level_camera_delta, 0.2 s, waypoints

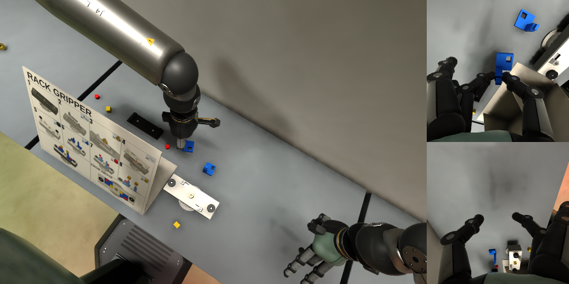R 319 576 -39, 0 100 -1, -52 -1 -85, 52, tips 0 -35 145, 23 103 129, 0 34 147, -23 103 129. L -23 605 251, 0 100 1, -13 1 -99, 8, tips 0 15 144, 23 -78 145, 0 -11 147, -23 -84 143. Base. Camera 1582, 11 93 36, 99 -11 0

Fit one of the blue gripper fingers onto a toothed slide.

R500500500500500500499t500500500i500500500m500500500r500500500 L527492450500513500492t500486494i500500500m500522489r500495497 B500500500
